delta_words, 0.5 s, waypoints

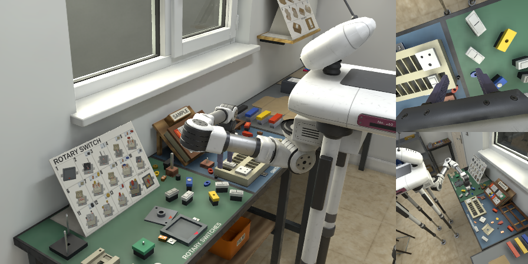R 136 860 1565, 0 100 0, -60 0 -80, 62. Base. Camera 971, 1 42 91, 100 -3 0

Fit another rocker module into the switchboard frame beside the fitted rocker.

R left 173 down 4 near 96 cw 7 B500500500
